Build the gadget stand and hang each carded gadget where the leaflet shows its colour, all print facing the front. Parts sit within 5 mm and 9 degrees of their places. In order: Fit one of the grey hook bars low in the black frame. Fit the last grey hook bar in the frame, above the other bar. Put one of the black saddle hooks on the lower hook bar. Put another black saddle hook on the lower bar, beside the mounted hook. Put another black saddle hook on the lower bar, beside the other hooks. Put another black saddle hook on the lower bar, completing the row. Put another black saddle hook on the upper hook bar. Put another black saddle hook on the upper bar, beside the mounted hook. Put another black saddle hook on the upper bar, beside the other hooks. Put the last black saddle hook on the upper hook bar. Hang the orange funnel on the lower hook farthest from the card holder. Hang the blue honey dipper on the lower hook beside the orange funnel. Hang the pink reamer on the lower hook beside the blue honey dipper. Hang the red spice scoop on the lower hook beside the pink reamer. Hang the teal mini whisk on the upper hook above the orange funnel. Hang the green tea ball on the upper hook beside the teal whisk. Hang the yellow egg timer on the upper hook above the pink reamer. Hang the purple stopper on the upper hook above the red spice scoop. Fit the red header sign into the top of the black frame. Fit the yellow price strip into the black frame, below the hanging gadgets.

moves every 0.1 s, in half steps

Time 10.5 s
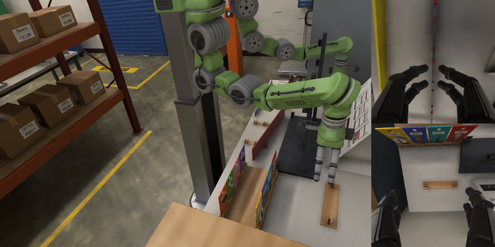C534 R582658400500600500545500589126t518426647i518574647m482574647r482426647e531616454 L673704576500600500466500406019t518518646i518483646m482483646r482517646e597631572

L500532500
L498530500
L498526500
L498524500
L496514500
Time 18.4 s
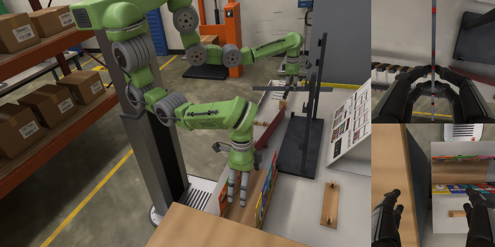C534 R517658388500600500545500590126t518426647i518574647m482574647r482426647e465616441 L608683564501600500466500406000t518507646i518492646m482493646r482508646e530623560

hold
hold
L486482517500508498500
L470462535500518496500
L456444556503528494500
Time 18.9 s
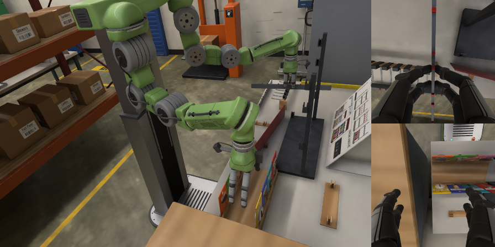C534 R517658388500600500544500590126t518426647i518574647m482574647r482426647e465616441 L606680568502600500461501408000t518507646i518492646m482493646r482508646e527624561

L446430571503538492500
L445424569503542492500
L450428555505544492500
L463434528505546492500
L478442498505546492500
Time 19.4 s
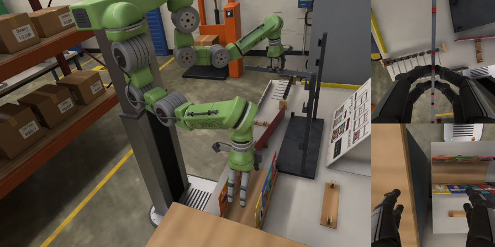C534 R517658388500600500544500590126t518426647i518574647m482574647r482426647e465616441 L593661583511599501429509430000t518507646i518492646m482493646r482508646e515623565

L492452465505544492500
L503460436503544492500
Re500498500 L515468411503546492500e508502477
Re500496500 L523472394503546492500e515506471
L520480383503544492500
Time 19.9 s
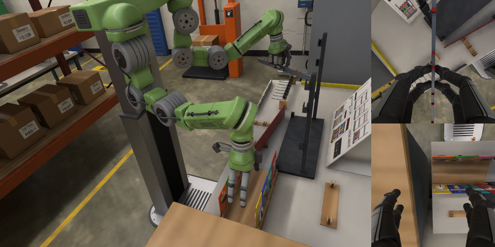C534 R517658387500600500544500590126t518426647i518574647m482574647r482426647e465616441 L596652564519598498408517465000t518507646i518492646m482493646r482508646e514623559

L511486380503544490500
L495496377503544490500
L485502376501544492500
L479510375501544492500
L479518373501542490500
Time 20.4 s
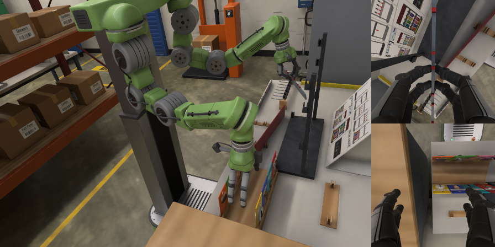C534 R517658387500600500544500590126t518426647i518574647m482574647r482426647e465615441 L595651530525597493403525506000t518507646i518492646m482493646r482508646e512626550

L489526374501540490500
L499530377501536492500
L508532384501532492500
L513532395501526492500
L515530419501520492500
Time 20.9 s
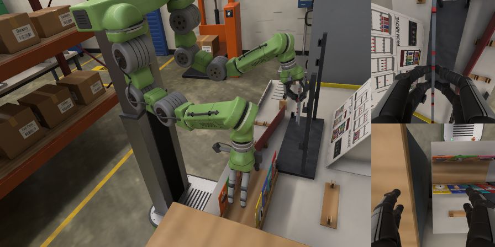C534 R517658387500600500544500590126t518426647i518574647m482574647r482426647e465615441 L595660498529595487412532536000t518507646i518492646m482493646r482508646e514629540

L514524441499514494500
L516522465498508496500
L516520484
L511512495i500538472m500537473
hold
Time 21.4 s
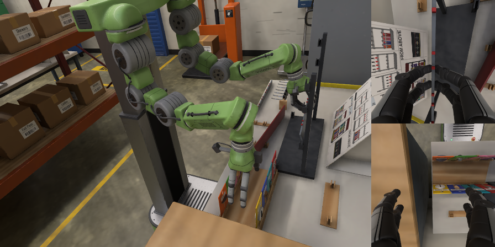C534 R517658387500600500544500590126t518426647i518574647m482574647r482426647e465615441 L599666488530594485416534542000t518507646i518492646m482493646r482508646e517630536

hold
hold
hold
hold
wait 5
L500500502500502500500
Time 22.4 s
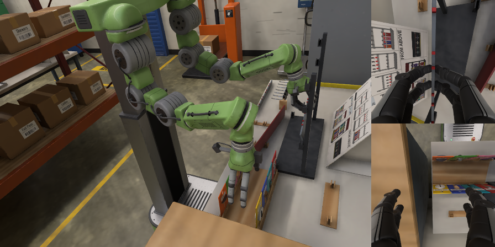C534 R517658387500600500544500590126t518426647i518574647m482574647r482426647e465615441 L599666488530594484416534542000t518507646i518492646m482493646r482508646e517630536

L502504502
L504506502500502500500
L502508502500502498500
L500508502500502498500
L498508502
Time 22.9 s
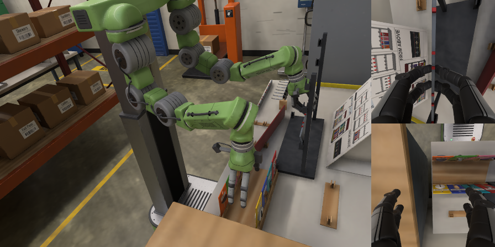C534 R517658387500600500544500590126t518426647i518574647m482574647r482426647e465615441 L600669488530594484417534544000t518507646i518492646m482493646r482508646e517631536

L498508502500500502500
L496506502503500506500
L498504502507500511500
L502504500510500519500
L506504501513500528500
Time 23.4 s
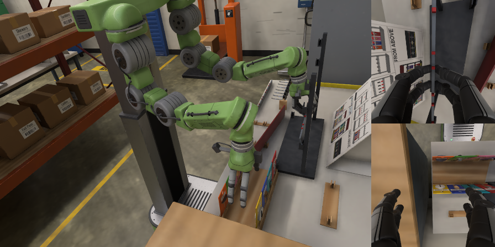C534 R517658387500600500544500590126t518426647i518574647m482574647r482426647e465615441 L600671488522597489414525545000t518507646i518492646m482493646r482508646e522628534

L508504501515500532500
L508504503515500528500
L506504503510500519500
L504504504507500513500
L500506504
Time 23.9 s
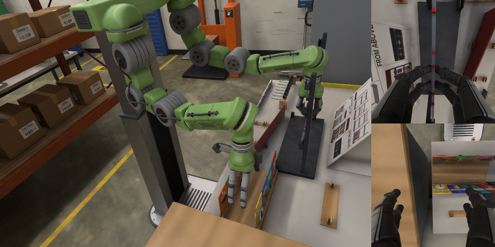C534 R517658387500600500544500590126t518426647i518574647m482574647r482426647e465615441 L602673487500600500412500547000t519507646i518492646m482493645r482508646e535616527

L500508504
L500510504
L500508504
L500506504
hold
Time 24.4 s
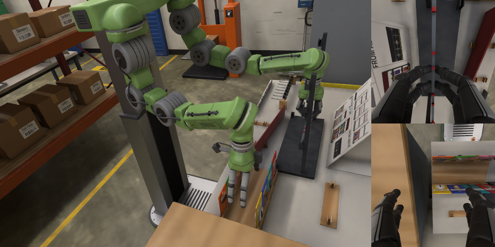C534 R517658387500600500544500590126t518426647i518574647m482574647r482426647e465615441 L602675487500600500412500547000t519507646i518492646m482493646r482508646e535617527

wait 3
Lt500484492i500524487m500523488r500476487
Lt500498499i500503499m500503499r500497499
Lt500501500i500499500m500499500r500501500
L498502504t500501500i500499500m500499500r500501500
Lt500501499i500499499m500499499r500501499
Lt500502500i500498500m500498500r500502500
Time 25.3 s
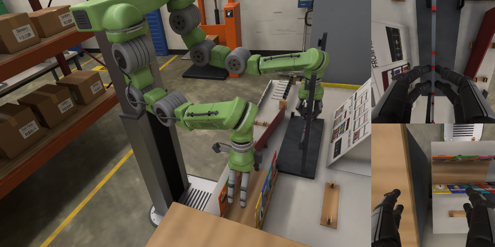C534 R517658387500600500544500590126t518426647i518574647m482574647r482426647e465615441 L602675488500600500412500547004t519510646i518489646m482490646r482510646e535617527

Lt500508500i500493500m500492500r500507500
Li500492500m500491500r500507500
Li500494500m500494500
Lr500503500
hold
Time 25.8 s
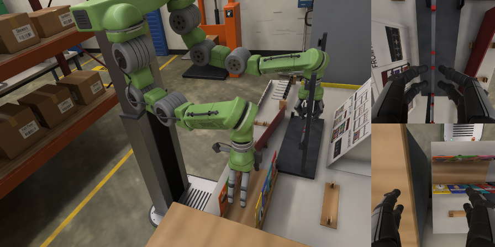C534 R517658387500600500544500590126t518426647i518574647m482574647r482426647e465615441 L602676488500600500412500547020t519518647i518482646m482482646r482518646e535617527

Lt500500501i500500501
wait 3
L498476502
L499454506
L503450526498500496500
L504460555497500494500
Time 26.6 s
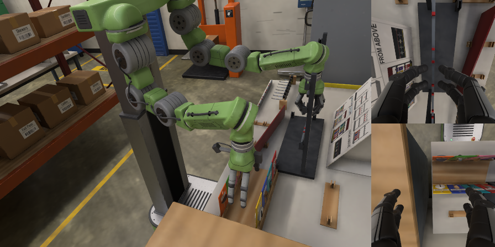C534 R517658387500600500544500590126t518426647i518574647m482574647r482426647e465615441 L602668490501600500412501547020t519518647i518482647m482482646r482518646e534615528

L505472589495500489500
L504484617493500489500
L494502630495500491500
L484516633
L480524631500500498500
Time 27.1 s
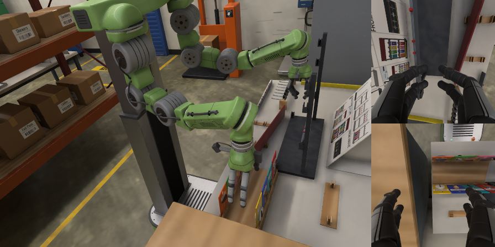C534 R517658388500600500544500590126t518426647i518574647m482574647r482426647e465615441 L602666519510599495412511546020t519518647i518482647m482482646r482518646e524623544

L480526629
L480528631
L478528630500500500500
L478526630500500498500
L478526630
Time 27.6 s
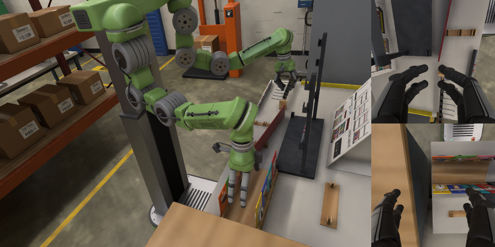C534 R517658387500600500544500590126t518426647i518574647m482574647r482426647e465615441 L597673554511599493412513546020t519518647i518482647m482482646r482518646e515630557

L478526630500498498500
L478526628
L478526628500500498500
L475528624
L463534605500500496500
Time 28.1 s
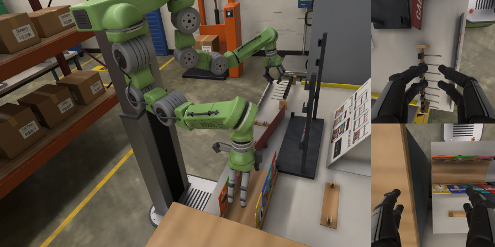C534 R517658388500600500544500590126t518426647i518574647m482574647r482426647e465615441 L592680589513599492412515546020t519518647i518482647m482482646r482518646e513633568

L449538583
L452540553500500496500
L467538531
L478540514
L487538507
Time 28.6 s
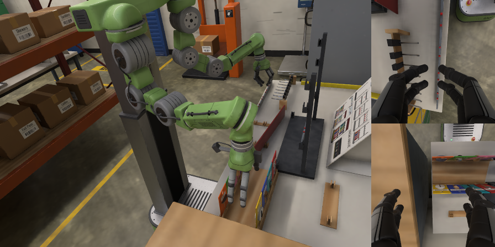C534 R517658388500600500544500590126t518426647i518574647m482574647r482426647e465615441 L582691603515598491413518546020t519518647i518482647m482482646r482518646e506638570

L496536504
L498532502
L498518500
L498504500
hold
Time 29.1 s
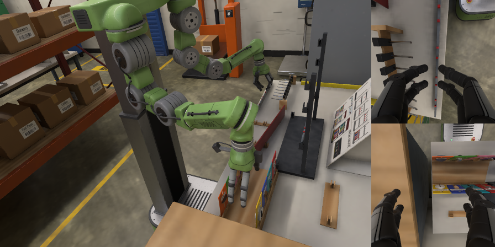C534 R517658388500600500544500590126t518426647i518574647m482574647r482426647e465615441 L582698603515599492413517546020t519518647i518482647m482482646r482518646e506640570

hold
hold
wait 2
L496518500500498498500
L494534499
L494538501
